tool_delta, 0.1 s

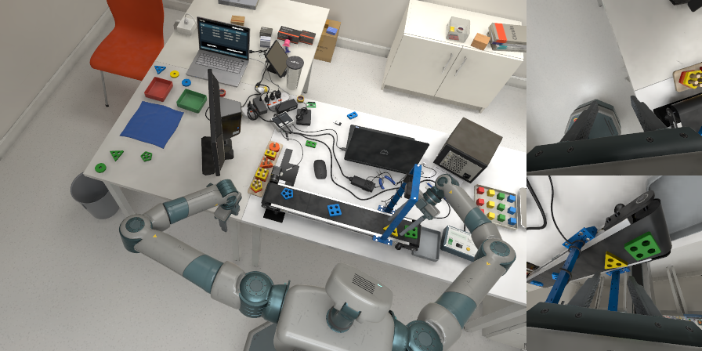R 601 1496 660, -60 71 -37, 52 0 -86, 65. L -96 1509 679, 1 100 0, 49 0 87, 77. Base. Camera 1627, 2 86 51, 100 -3 0

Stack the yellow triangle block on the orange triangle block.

R517502518502500502500 L500500500 B500500500
